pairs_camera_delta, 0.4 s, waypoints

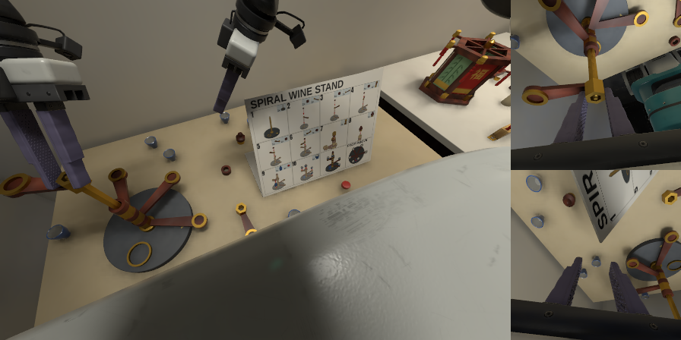R -83 -173 450, -44 44 78, -12 83 -54, 47. L -305 15 294, 2 92 40, 100 -3 2, 30. Base. Head -23 57. Camera 544, 0 -54 -84

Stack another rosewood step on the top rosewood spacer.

R: position x=+0 y=+0 z=+0 | L: position x=+0 y=+32 z=+53 rotation rx=+0.3 ry=-0.1 rz=+0.1 grip=-29 | base forward=+0 left=+0 turn_left=+0.0
